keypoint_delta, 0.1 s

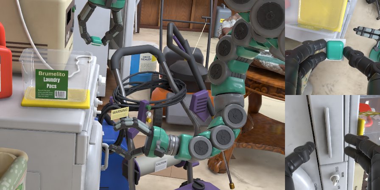R -23 575 1217, -99 -14 -9, 14 -99 1, 47, tips 0 -38 146, 12 27 147, -12 27 147. L -96 283 1172, -21 97 14, 95 17 25, 25, tips 0 25 145, 12 -17 147, -12 -17 147. Camera 1379, 3 34 94, 100 -9 0

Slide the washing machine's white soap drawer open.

R499501499503488500499511500t500507500i500497500m500498500 L500500500486497496514503504t500495499i500505498m500503499
